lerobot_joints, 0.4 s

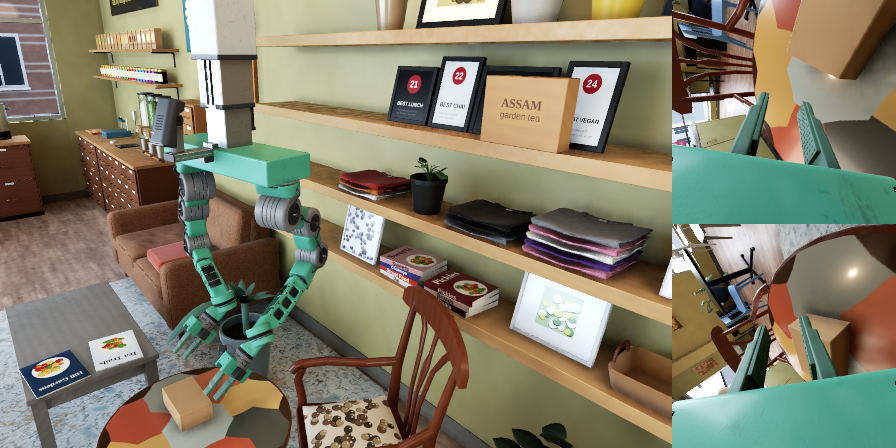R joints -71 -43 27 96 101 91 157, 265 -31 826, 77 -12 -63, -61 13 -78, 38. L joints 15 -62 25 108 52 -35 -134, 312 236 825, 76 -15 -63, -63 6 -77, 38. Torso joints 382. Base. Camera 947 1346 1845, -70 -63 -34, -67 74 0
{"right_j1.pos": -71.3, "right_j2.pos": -42.8, "right_j3.pos": 26.6, "right_j4.pos": 96.2, "right_j5.pos": 100.9, "right_j6.pos": 90.6, "right_j7.pos": 157.2, "right_grip.pos": 36, "left_j1.pos": 15.4, "left_j2.pos": -62.2, "left_j3.pos": 25.3, "left_j4.pos": 107.7, "left_j5.pos": 51.8, "left_j6.pos": -35.0, "left_j7.pos": -133.8, "left_grip.pos": 37, "t1.pos": 381.8, "forward.pos": 0.0, "left.pos": 0.0, "turn_left.pos": 0.0}

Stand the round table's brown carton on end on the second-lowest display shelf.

{"right_j1.pos": -72.5, "right_j2.pos": -36.8, "right_j3.pos": 17.3, "right_j4.pos": 99.9, "right_j5.pos": 100.1, "right_j6.pos": 90.6, "right_j7.pos": 156.1, "right_grip.pos": 36, "left_j1.pos": 21.1, "left_j2.pos": -60.2, "left_j3.pos": 23.0, "left_j4.pos": 107.5, "left_j5.pos": 61.0, "left_j6.pos": -40.0, "left_j7.pos": -145.2, "left_grip.pos": 37, "t1.pos": 381.7, "forward.pos": -0.1, "left.pos": -0.1, "turn_left.pos": 0.0}
